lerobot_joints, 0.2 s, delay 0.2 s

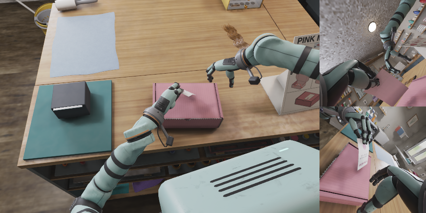R joints 103 70 -90 96 129 -53 -2, 560 -162 1006, 0 0 -100, 54 84 0, 58, tips 9 -8 103, 18 62 105, 3 63 106. L joints 34 20 -27 123 22 -41 30, 514 -15 1030, 65 -57 -50, -38 33 -86, 0, tips 13 -36 105, 18 -44 106, 3 -44 106. Torso joints 212. Base. Camera 105 112 1606, 53 -8 -84, -13 -99 1
{"right_j1.pos": 103.4, "right_j2.pos": 70.5, "right_j3.pos": -89.9, "right_j4.pos": 96.4, "right_j5.pos": 128.5, "right_j6.pos": -52.6, "right_j7.pos": -2.5, "right_grip.pos": 72, "right_thumb_x.pos": 9.3, "right_thumb_y.pos": -8.4, "right_thumb_z.pos": 103.2, "right_index_x.pos": 17.5, "right_index_y.pos": 62.4, "right_index_z.pos": 105.0, "right_middle_x.pos": 3.3, "right_middle_y.pos": 62.9, "right_middle_z.pos": 105.7, "left_j1.pos": 34.1, "left_j2.pos": 20.1, "left_j3.pos": -26.9, "left_j4.pos": 123.1, "left_j5.pos": 22.3, "left_j6.pos": -40.7, "left_j7.pos": 30.2, "left_grip.pos": 0, "left_thumb_x.pos": 13.1, "left_thumb_y.pos": -36.1, "left_thumb_z.pos": 104.8, "left_index_x.pos": 18.4, "left_index_y.pos": -44.3, "left_index_z.pos": 105.7, "left_middle_x.pos": 3.0, "left_middle_y.pos": -43.6, "left_middle_z.pos": 105.8, "t1.pos": 211.8, "forward.pos": 0.0, "left.pos": 0.0, "turn_left.pos": 0.0}

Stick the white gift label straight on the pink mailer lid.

{"right_j1.pos": 103.5, "right_j2.pos": 70.5, "right_j3.pos": -89.8, "right_j4.pos": 96.4, "right_j5.pos": 128.5, "right_j6.pos": -52.7, "right_j7.pos": -2.4, "right_grip.pos": 49, "right_thumb_x.pos": 12.7, "right_thumb_y.pos": 10.7, "right_thumb_z.pos": 104.8, "right_index_x.pos": 17.5, "right_index_y.pos": 63.1, "right_index_z.pos": 105.0, "right_middle_x.pos": 3.3, "right_middle_y.pos": 64.2, "right_middle_z.pos": 105.1, "left_j1.pos": 32.5, "left_j2.pos": 4.5, "left_j3.pos": -30.7, "left_j4.pos": 121.0, "left_j5.pos": -3.7, "left_j6.pos": -52.6, "left_j7.pos": 38.5, "left_grip.pos": 0, "left_thumb_x.pos": 14.4, "left_thumb_y.pos": -50.3, "left_thumb_z.pos": 98.8, "left_index_x.pos": 17.0, "left_index_y.pos": -34.0, "left_index_z.pos": 101.4, "left_middle_x.pos": 3.3, "left_middle_y.pos": -38.8, "left_middle_z.pos": 103.0, "t1.pos": 211.5, "forward.pos": 0.0, "left.pos": 0.0, "turn_left.pos": 0.0}
